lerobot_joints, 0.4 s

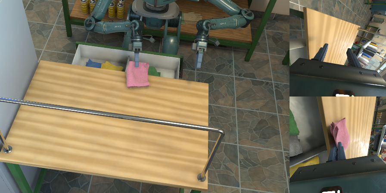R joints 37 25 -58 122 9 -91 145, 469 -56 858, 70 12 -70, 69 12 71, 4. L joints 48 65 -50 129 36 -73 -31, 503 264 946, 76 -1 -65, 65 0 76, 60. Torso joints 339. Base. Camera 1728 38 2210, -61 -1 -79, -11 99 7
{"right_j1.pos": 36.9, "right_j2.pos": 24.7, "right_j3.pos": -57.8, "right_j4.pos": 122.4, "right_j5.pos": 9.0, "right_j6.pos": -90.9, "right_j7.pos": 144.5, "right_grip.pos": 3, "left_j1.pos": 48.2, "left_j2.pos": 64.6, "left_j3.pos": -49.6, "left_j4.pos": 129.0, "left_j5.pos": 36.4, "left_j6.pos": -73.5, "left_j7.pos": -31.2, "left_grip.pos": 55, "t1.pos": 339.1, "forward.pos": 0.0, "left.pos": 0.0, "turn_left.pos": 0.0}

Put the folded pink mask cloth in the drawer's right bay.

{"right_j1.pos": 43.5, "right_j2.pos": 22.9, "right_j3.pos": -51.7, "right_j4.pos": 118.2, "right_j5.pos": 23.8, "right_j6.pos": -96.0, "right_j7.pos": 136.6, "right_grip.pos": 1, "left_j1.pos": 48.2, "left_j2.pos": 64.6, "left_j3.pos": -49.6, "left_j4.pos": 129.0, "left_j5.pos": 36.4, "left_j6.pos": -73.5, "left_j7.pos": -31.2, "left_grip.pos": 55, "t1.pos": 339.1, "forward.pos": -0.1, "left.pos": 0.0, "turn_left.pos": 0.0}
